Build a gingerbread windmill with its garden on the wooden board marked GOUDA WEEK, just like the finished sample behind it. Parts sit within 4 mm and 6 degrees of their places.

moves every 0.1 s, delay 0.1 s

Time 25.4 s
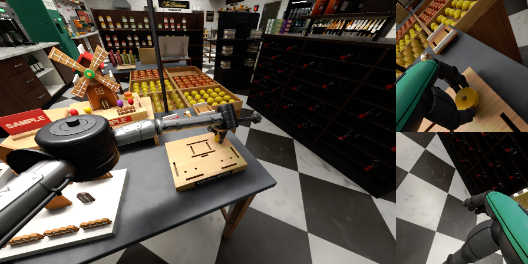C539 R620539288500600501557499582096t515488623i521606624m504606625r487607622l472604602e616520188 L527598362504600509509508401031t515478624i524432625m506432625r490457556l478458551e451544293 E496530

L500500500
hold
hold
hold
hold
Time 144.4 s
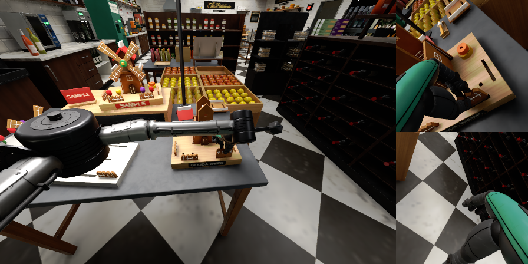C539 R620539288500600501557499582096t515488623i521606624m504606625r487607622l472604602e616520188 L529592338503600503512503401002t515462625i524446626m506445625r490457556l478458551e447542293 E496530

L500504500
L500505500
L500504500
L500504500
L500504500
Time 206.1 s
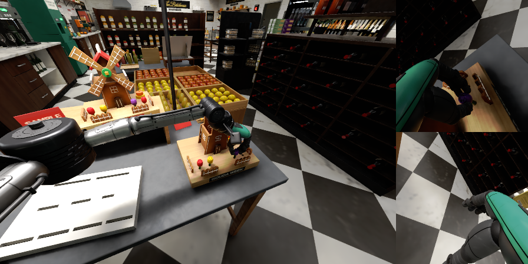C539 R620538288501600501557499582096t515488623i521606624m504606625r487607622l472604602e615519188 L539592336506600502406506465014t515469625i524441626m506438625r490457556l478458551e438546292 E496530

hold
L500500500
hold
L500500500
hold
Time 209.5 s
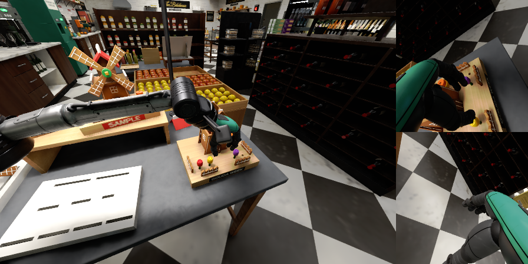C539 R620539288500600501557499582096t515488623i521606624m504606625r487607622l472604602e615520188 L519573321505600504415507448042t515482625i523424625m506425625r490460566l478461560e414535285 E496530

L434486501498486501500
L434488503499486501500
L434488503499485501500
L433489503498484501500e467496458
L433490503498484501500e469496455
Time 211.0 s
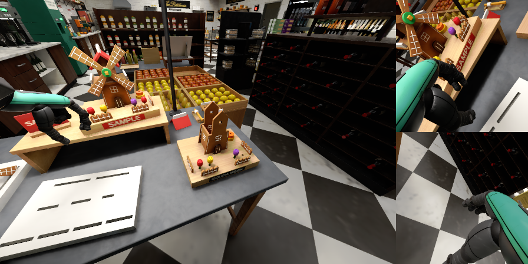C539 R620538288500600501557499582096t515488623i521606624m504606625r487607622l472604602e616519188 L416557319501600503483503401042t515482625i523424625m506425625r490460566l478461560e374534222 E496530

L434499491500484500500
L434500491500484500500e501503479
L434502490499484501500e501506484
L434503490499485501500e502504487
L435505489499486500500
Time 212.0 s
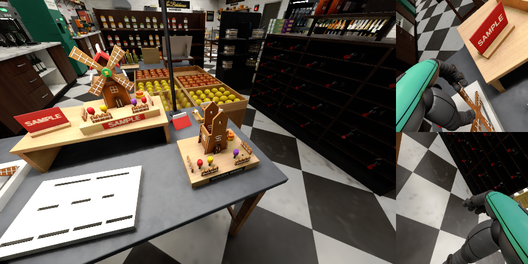C539 R620538288500600501557499582096t515488623i521606624m504606625r487607622l472604602e616519188 L350560309501600502534502406042t515482625i523424625m506425625r490460566l478461560e375536206 E496530

L437519490500489501500
L439523491500490501500
L445528491500490501500
L452531493500492501500
L464532495500495501500
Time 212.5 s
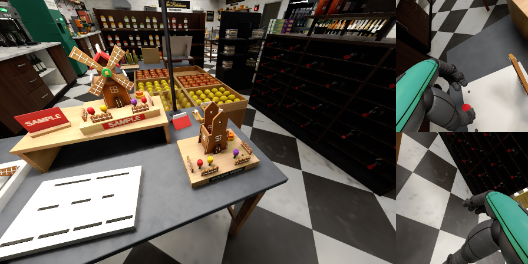C539 R620538288500600501557499582096t515488623i521606624m504606625r487607622l472604602e616519188 L315572303502600502554501416042t515482625i523424625m506425625r490460566l478461560e374535213 E496530

L476532498
L488527499500499502500
L495521500
L499512500
hold
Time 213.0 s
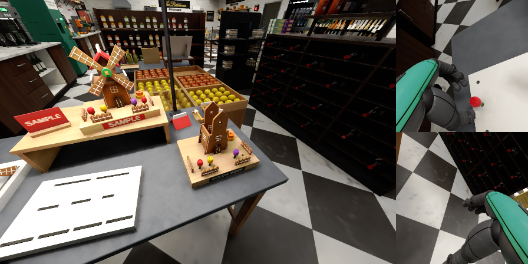C539 R620538288501600501557499582096t515488623i521606624m504606625r487607622l472604602e616519188 L303587301501600502558501418042t515482625i523424625m506425625r490460566l478461560e374537220 E496530

L500500500500500500500
hold
hold
L500507501500500499500t500497500i500502500m500502500
L500515501t500493500i500505500m500505500
L500517500i500505500m500505500
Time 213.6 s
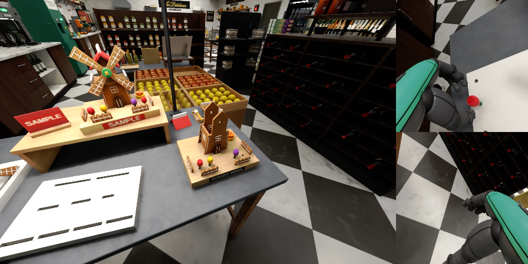C539 R620538288501600501557499582096t515488623i521606624m504606625r487607622l472604602e615519188 L303590302502600502558501418040t515480625i523426625m506426625r490460566l478461560e373537220 E496530

L500514499t500495500i500505500m500505500
L500508500t500495500i500505500m500505500
Lt500496500i500505500m500505500
Lt500495500i500505500m500505500
Lt500495500i500505500m500505500
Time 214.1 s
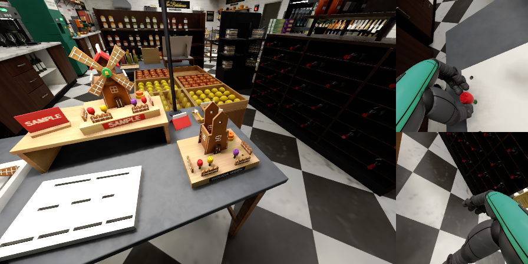C539 R620538288501600501557499582096t515488623i521606624m504606625r487607622l472604602e616519188 L303595302502600502558501418022t515471625i523434626m506434625r490460566l478461560e373538221 E496530

Lt500495500i500505500m500505500
Lt500500499i500501500m500505500
Lm500503500
Lt501493498i500504499m500501499
Lt501487497i499506498m500502498r500500497l501500497
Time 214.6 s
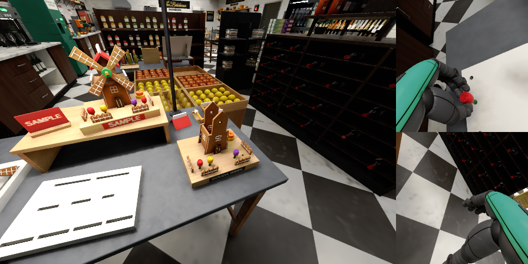C539 R620538288501600501557499582096t515488623i521606624m504606625r487607622l472604602e616519188 L303595302502600502558501418017t515470624i524437626m506440626r490460566l478461560e373538221 E496530

Lt501489498
Lm500504498r500500497
Lr500500497l501500497
hold
Lr500500497l500500498
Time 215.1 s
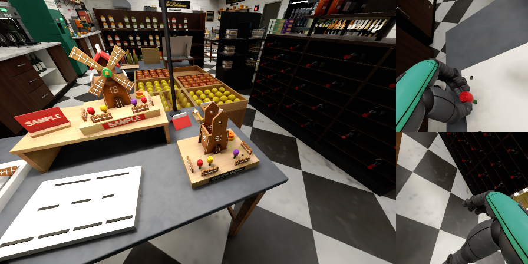C539 R620538288501600501557499582096t515488623i521606624m504606625r487607622l472604602e616519188 L303595302502600502558501418015t515468624i524438625m506439625r490460561l479461556e373538221 E496530

L500498500r500500497l500500498
L500490500t501490498l500500498
L501478500t501490497i499506498r500499498l500499498
L504465501t501489497
L509455503r499499499l500499499
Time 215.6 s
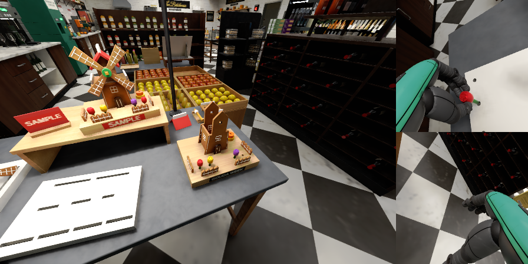C539 R620538288501600501557499582096t515488623i521606624m504606625r487607622l472604602e616519188 L303589302502600502558501418015t515468624i524437625m506439625r491460558l479460552e374537221 E496530

L521451506r499499499l500499499
L533451510499500499500t502488496i499507498m500505498
L543455514r500499499l500499499
L550461516r500498499
L554468517e499501496
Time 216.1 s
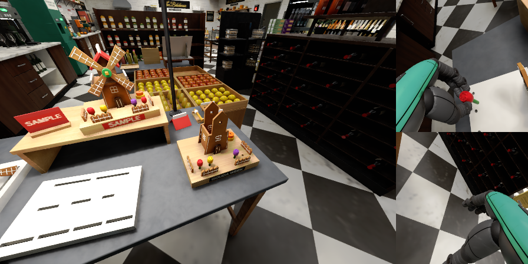C539 R620538288501600501557499582096t515488623i521606624m504606625r487607622l472604602e616519188 L318564306502600501558500419014t515467624i524437625m507439625r490458556l478458551e374535216 E496530

L557472518e499501500
L559476519500501499500e499500504
L561478518500502499500e500498507
L562483517499503499500
L563484517499504500500
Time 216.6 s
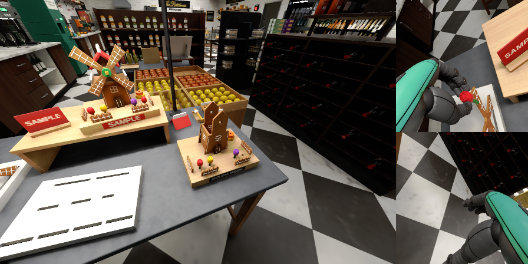C539 R620538288501600501557499582096t515488623i521606624m504606625r487607622l472604602e616519188 L348551315501600502557501418014t515467624i524437625m507439625r490457556l478458551e374534216 E496530

L564487518500506499500
L564489517500506499500
L564491515500506499500
L564491515500507500500e502495526
Re499498499 L564493514499508500500e504492527
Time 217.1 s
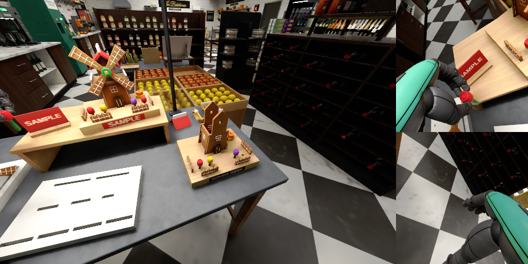C539 R620538288501600501557499582096t515488623i521606624m504606625r487607622l472604602e616519188 L381545323501600502549501413014t515467624i524437625m507439625r490457556l478458551e374533225 E496530

L564494513500508499500
L564496512500508499500
L564497511500508500500
L565498510500508500500
L565498508500509500500e514490535
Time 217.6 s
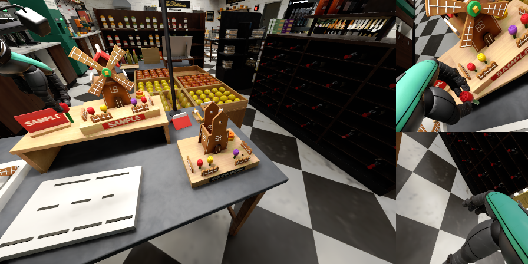C539 R620538288501600501557499582096t515488623i521606624m504606625r487607622l472604602e615519187 L415542329501600501536501407014t515467624i524437625m507439625r490457556l478458551e377530241 E496530

L565499507500509500500
L565499505501509499500
L565500503501509499500
L565500502501509500500e525492535
L565501501500509500500e529491535
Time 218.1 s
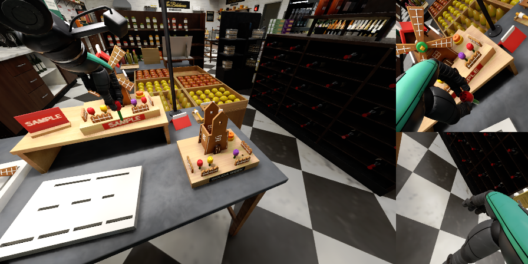C539 R620539288501600501557499582096t515488623i521606624m504606625r487607622l472604602e615519187 L449542332502600502520501402014t515467624i524437625m507439625r490457556l478458551e386526260 E496530

L565501499500509499500e531489532
L565502498500509499500
L565502498501509500500
L565503499501509500500
L565504500501509499500
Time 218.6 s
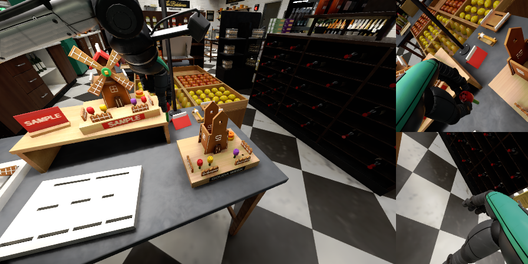C539 R620538288501600501557499582096t515488623i521606624m504606625r487607622l472604602e615519187 L480543332502600501506501400014t515467624i524437625m507439625r490457556l478458551e404521277 E496530

L565505502501508499500e547493522
L564506504501508500500e547494518
L564508506501507500500e549497515
L563512508501507499500e552502513
L561518510501506499500e550505509
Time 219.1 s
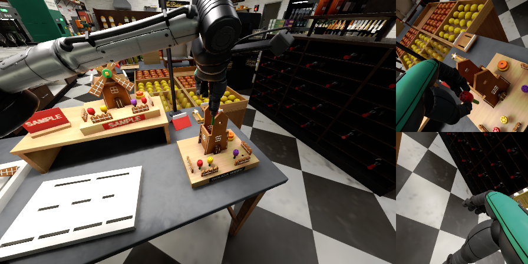C539 R620539288501600501557499582096t515488623i521606624m504606625r487607622l472604602e615519188 L517547334502600502490502401014t515467624i524437625m507439625r490457556l478458551e429519289 E496530

L557525512501505499500e548510506
L550535511501504499500e543511503
L541545510e536514501
L529549508e527518501
L519550505e517522501
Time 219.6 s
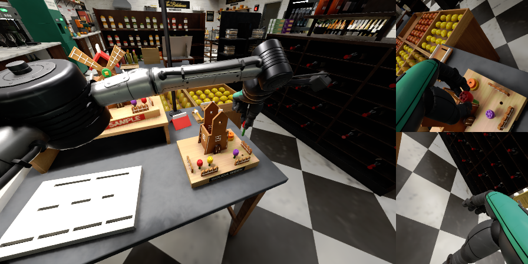C539 R620539288501600501557499582096t515488623i521606624m504606625r487607622l472604602e615519187 L544564339502600501483501401014t515467624i524437625m507439625r490457556l478458551e454523291 E496530

L510545503501500499500e507521501
L505537502t503489497i499508498m499505498
L501529501
L501521500
L500511500e500510501
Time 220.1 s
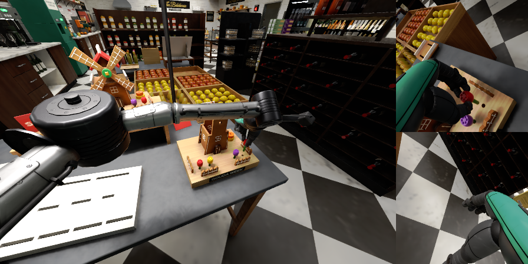C539 R620539288501600501557499582096t515488623i521606624m504606625r487607622l472604602e615519187 L548584340503600502483502401014t516468624i524438626m506440625r490457556l478458551e460533292 E496530

hold
hold
hold
hold
hold
L499501499500500499500t501489497m500503499
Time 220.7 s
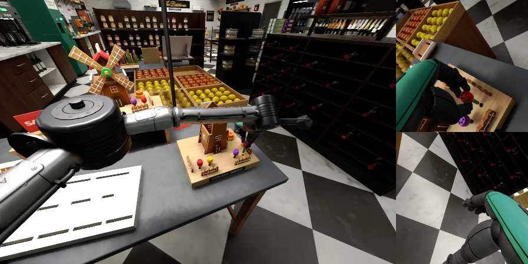C539 R620538288501600501557499582096t515488623i521606624m504606625r487607622l472604602e615519187 L548586340503600502483503401014t516468624i524438626m506440625r490457556l478458551e460535292 E496530

L499502497501501498500
L499504497501501497500
L499504498
L499504499
L500504499
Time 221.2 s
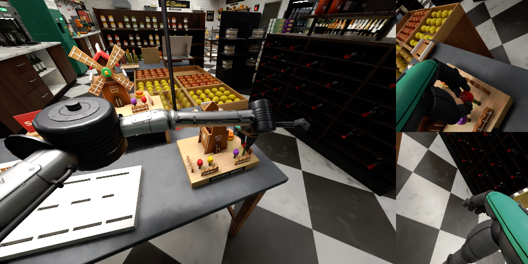C539 R620538288501600501557499582096t515488623i521606624m504606625r487607622l472604602e615519187 L548587339506600503483504402014t516468624i524438626m506440625r490457556l478458551e458536292 E496530

L500504500
L500504500
L500504500
L501504500
L501504500e501509499
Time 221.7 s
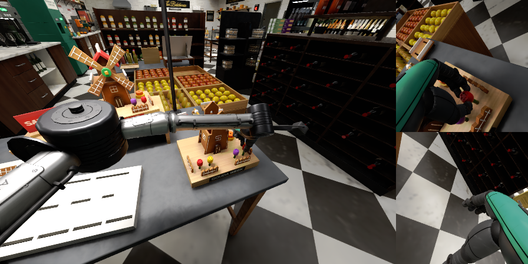C539 R620538288501600501557499582096t515488623i521606624m504606625r487607622l472604602e615519187 L548590339506600503483504402014t515468624i524438626m506440625r490457556l478458551e458537292 E496530

L500504499e501512500
L499505499e500510500
L500505500
L500503500
hold
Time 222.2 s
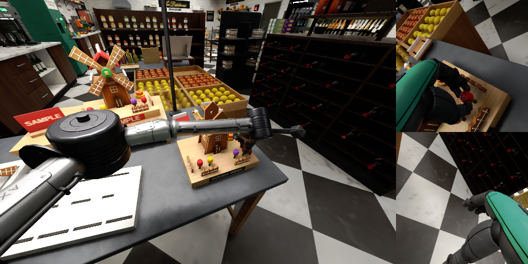C539 R620538288501600501557499582096t515488623i521606624m504606625r487607622l472604602e615519187 L548592339506600503483504402014t515468624i524438626m506440625r490457556l478458551e458541292 E496530

hold
Lt500489497i498509497
hold
Lt500493498i499505498m500502499
Lt501499500i500501500m500501500
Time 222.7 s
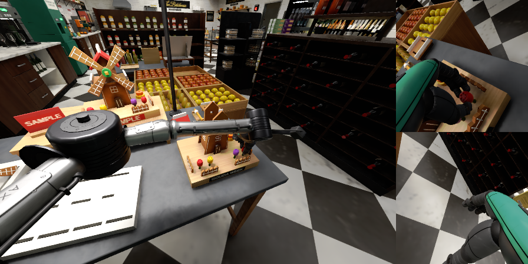C539 R620538288501600501557499582096t515488623i521606624m504606625r487607622l472604602e615519187 L548592339506600503483504402014t514468624i524438625m506440625r490457556l478458551e458542292 E496530

Lt501501500i500499500m500499500
Lt501501500i500498500m500498500
Lt501502500i500498500m500497500
Lt500502500i500497500m500497500
Lt500506500i500494500m500494500r500502502l500501502
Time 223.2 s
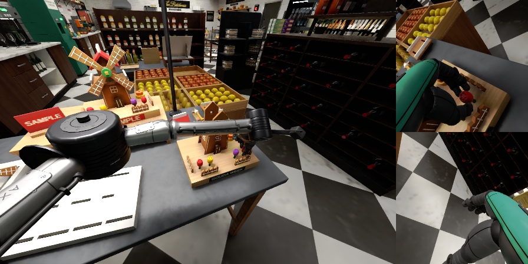C539 R620538288501600501557499582096t515488623i521606624m504606625r487607622l472604602e615519187 L548593339506600503483504402019t515470624i524435625m506437625r490457556l478458551e458542292 E496530

Li500496500r500501504l500501503
Lm500496500r500503504l501503504
Lr500501505l501501505
Lr500500504
Lr500500504l500500503
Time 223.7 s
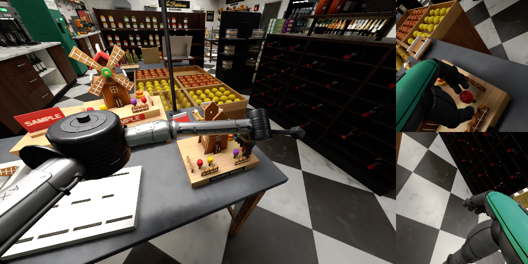C539 R620538288501600501557499582096t515488623i521606624m504606625r487607622l472604602e615519187 L548593339506600503483504402030t515476624i524431625m506431625r490460561l479461555e458542292 E496530

Lr500500502
Lr500500502l500500502
Li499500500r500500502
L500497500
L500490500
L499483498
L495479493
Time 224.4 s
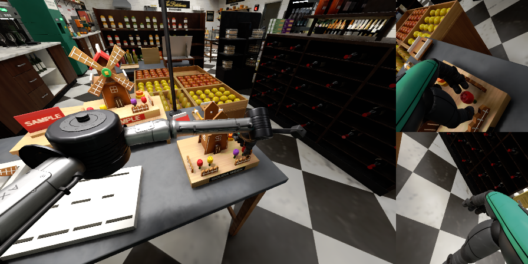C539 R620538288501600501557499582096t515488623i521606624m504606625r487607622l472604602e615519187 L548591339506600503483504402030t515476624i523431625m506431625r490460566l478461560e458541292 E496530

L490477486
L482476477
L474476473
L467478475e465488500
L465482479e464489498
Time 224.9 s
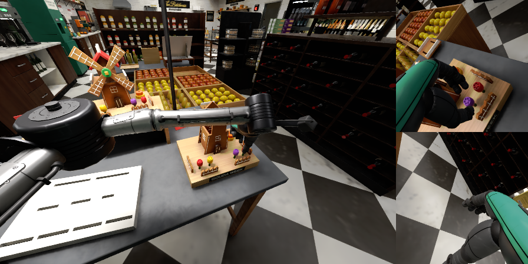C539 R620538288500600501557499582096t515488623i521606624m504606625r487607622l472604602e615519187 L543580332506600504483505402030t515476624i523431625m506431625r490460566l478461560e448536293 E496530

L468486484
L473492488
L480497492
L487499495
hold
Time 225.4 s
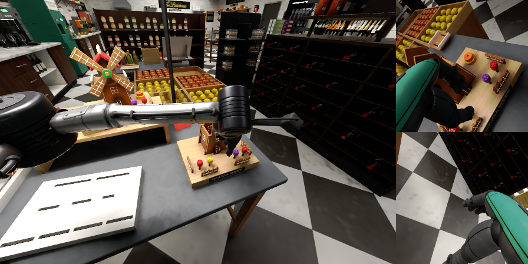C539 R620539288500600501557499582096t515488623i521606624m504606625r487607622l472604602e615519188 L526573323506600504483505402030t515476624i523431625m506431625r490460566l478461560e433534292 E496530

L499500499
hold
hold
B500500498
B502499492
B505497481
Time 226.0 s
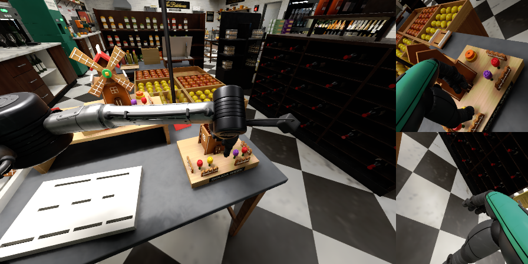C539 R620539288501600501557499582096t515488623i521606624m504606625r487607622l472604602e615519187 L525574322506600503483504402030t515476624i523431625m506431625r490460566l478461560e432534292 E496530

B507495469
B509493457
B512491447
B514490438
B515489431
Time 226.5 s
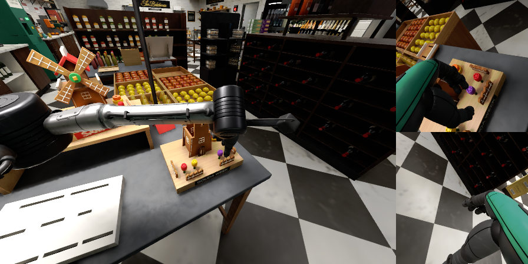C539 R620539288501600501557499582096t515488623i521606624m504606625r487607622l472604602e615519188 L525573322506600503483504402030t515476624i523431625m506431625r490460566l478461560e432534292 E496530

B516488425
B517486422
B518486419
B518486419
B517487420
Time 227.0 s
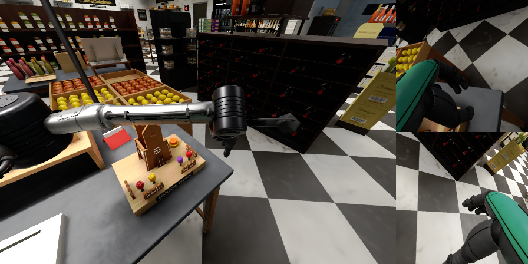C539 R620539288501600501557499582096t515488623i521606624m504606625r487607622l472604602e615519187 L525574322506600503483504402030t515476624i523431625m506431625r490460566l478461560e432534292 E496530

B516487424
B516488429
B514490437
B512491445
B510493454
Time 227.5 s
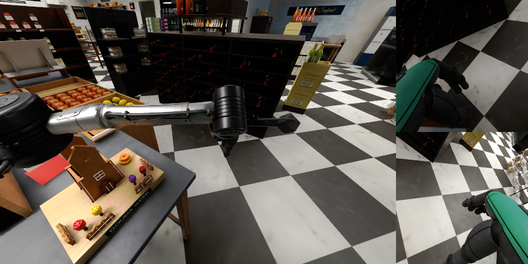C539 R620539288500600501557499582096t515488623i521606624m504606625r487607622l472604602e615519187 L525574322506600503483504402030t515476624i523431625m506431625r490460566l478461560e432534291 E496530

B508494465
B505497477
B503498489
hold
hold
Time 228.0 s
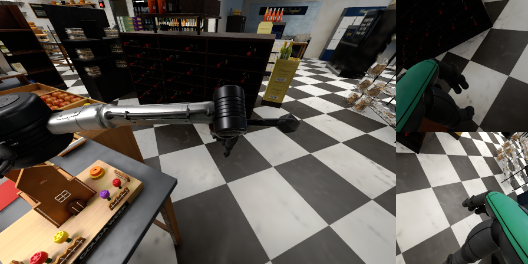C539 R620539288500600501557499582096t515488623i521606624m504606625r487607622l472604602e615519187 L525574322506600503483504402030t515476624i523431625m506431625r490460566l478461560e432534292 E496530

hold
hold
E501500
E514500
E542500
E574500
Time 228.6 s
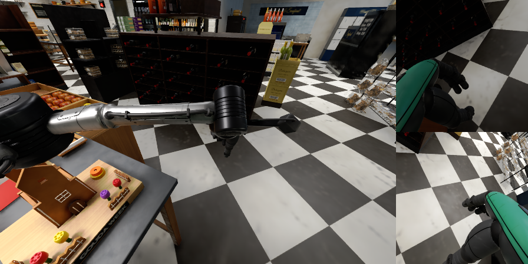C539 R620539287501600501557499582096t515488623i521606624m504606625r487607622l472604602e615519186 L526574322506600503482504402030t515476624i523431625m506431625r490460566l478461560e433534292 E496530

E597500
E599500
E578500
hold
hold
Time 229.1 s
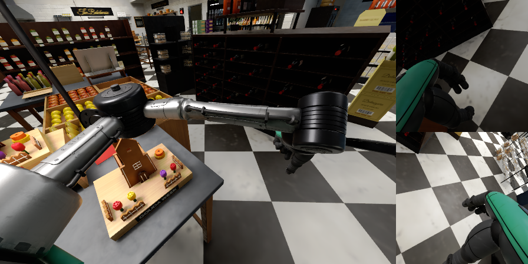C538 R634539233501600501586499551096t515488623i521606624m504606625r487607622l472604602e588519143 L562574304507600501443504418030t515476624i523431625m506431625r490460566l478461560e465534315 E521530

hold
hold
hold
hold
hold
L497491502500499500500
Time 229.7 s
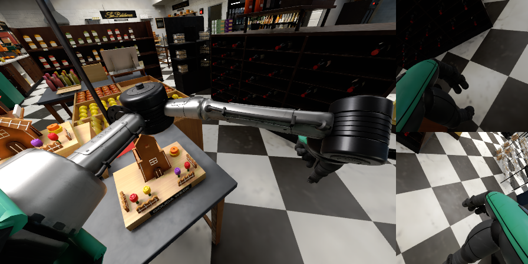C538 R634539223501600501589499545096t515488623i521606624m504606625r487607622l472604602e581520137 L568574299507600500437504422030t515476624i523431625m506431625r490460566l478461560e472535317 E525530

L493482507500497500500
L483478516500495500500
L472480526500493500500
L462484535500491501500
L456488540499490501500e455495506
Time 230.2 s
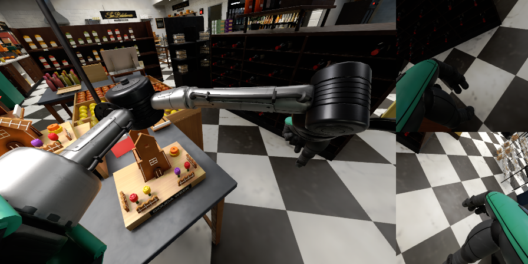C538 R634539223501600501589499545096t515488623i521606624m504606625r487607622l472604602e581520138 L559565308507600501444505417030t515476624i523431625m506431625r490460566l478461560e465532319 E525530

L453492542499489501500
L453495543500488501500
L453498543500487501500
L453500542500486501500e458502495
L452502542500485501500e461501493
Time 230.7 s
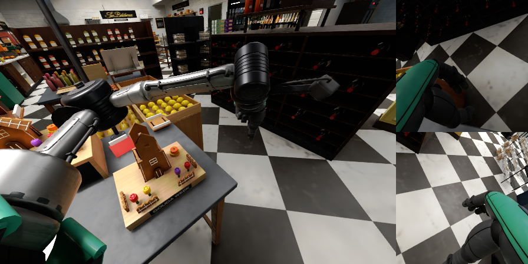C538 R634539223501600501589499545096t515488623i521606624m504606625r487607622l472604602e581520137 L535563330506600501463503407030t515476624i523431625m506431625r490460566l478461560e442532320 E525530

L452504542500484501500e462501491
L451507541499484501500
L452507541499484501500
L452509540500483501500
L452510541500483501500
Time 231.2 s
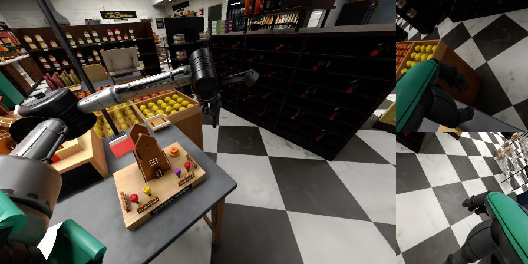C538 R634540224501600501589499545096t515488623i521606624m504606625r487607622l472604602e582520138 L512566349505600501487502401030t515476624i523431625m506431625r490460566l478461560e423534316 E525530

L452511541500483501500
L452512540500482501500e482503491
L452513540500482501500e487501493
L453513541500483501500e490502494
L453514541500484501500e492503495
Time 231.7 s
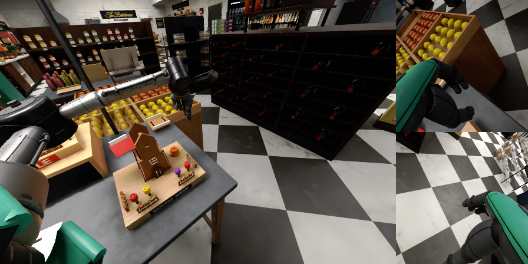C538 R634539223501600501589499545096t515488623i521606624m504606625r487607622l472604602e581520137 L484572373503600501522501402030t515476624i523431625m506431625r490460566l478461560e412536310 E525530

L453515540500485500500
L453517540500485500500
L455518540500486500500
L455521539500488501500
L455522538501489501500
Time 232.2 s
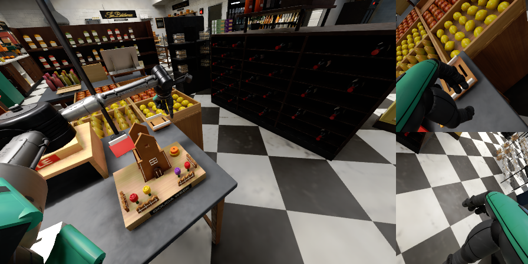C538 R634539223501600501589499545096t515488623i521606624m504606625r487607622l472604602e581520137 L459581394503600500547499412030t515476624i523431625m506431625r490460566l478461560e410539309 E525530

L458522534501491500500e507504504
L463521531501493500500e510503506
L469518526501495501500
L475517521
L483513515
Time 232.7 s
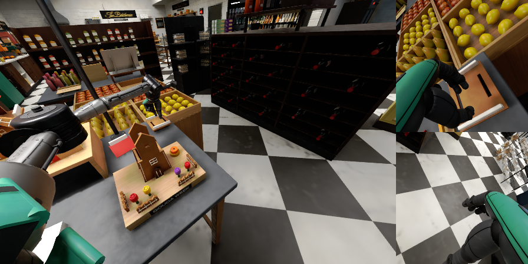C538 R634539223501600501589499545096t515488623i521606624m504606625r487607622l472604602e582520137 L441591409502600500558499419030t515476624i523431625m506431625r490460566l478461560e415541312 E525530

L490510510
L495505505
hold
hold
hold
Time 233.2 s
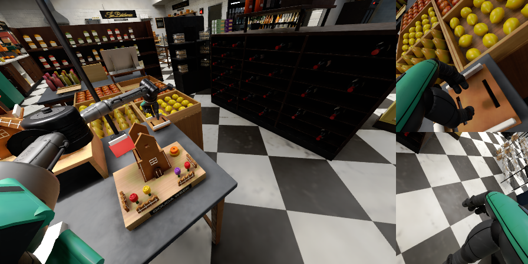C538 R634539223501600501589499545096t515488623i521606624m504606625r487607622l472604602e581520137 L435595414502600501559500419030t515476624i523431625m506431625r490460566l478461560e417543313 E525530

hold
hold
L501500500
L502499500
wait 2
L500500500
hold
Lt500502500i501497500m500499500
Lt499516502i501481500m500489501r500501505l501501501
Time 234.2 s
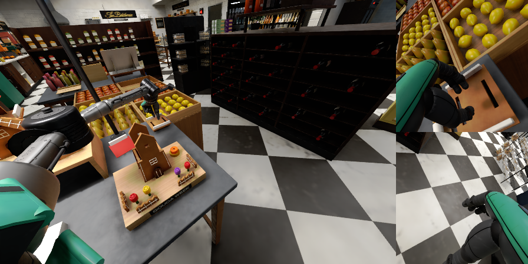C538 R634539223501600501589499545096t515488623i521606624m504606625r487607622l472604602e581520137 L435595414502600501559500419030t515476624i523431625m506431625r490460566l478461560e418543313 E525530

Lt499536498i500461494m500471499r498491529l501500516
Lt499548488i498454487m499455491r496456547l497479540
Lt500541482i497463484m498454483r496420533l490439538
Lt500526484i498477487m498470486r496421506l490418505
Lt501511491m499485491r502455490l493441486
